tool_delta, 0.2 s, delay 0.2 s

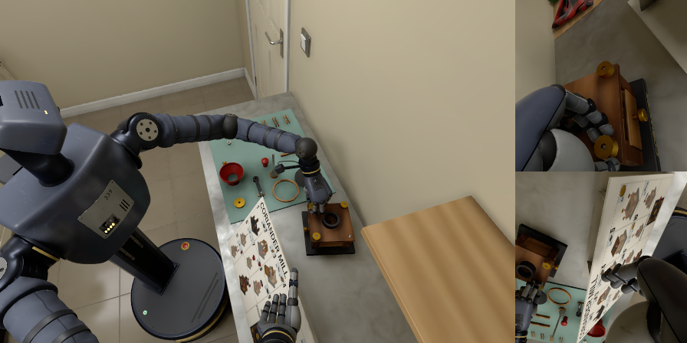R 26 645 147, 17 24 96, -10 97 -23, 96, tips 15 -12 123, 21 106 124, 4 106 125, -13 107 122, -28 104 102. L 129 908 480, 0 100 0, -38 0 93, 23, tips 15 -27 125, 24 -64 126, 6 -65 125, -10 -40 66, -21 -39 60. Base. Camera 1019, -6 82 57, 100 7 0

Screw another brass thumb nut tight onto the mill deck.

R500500500t500500500r500500500 L499499500500500500494t500498499i500506499m500508499r500500500l500500500 B500500500
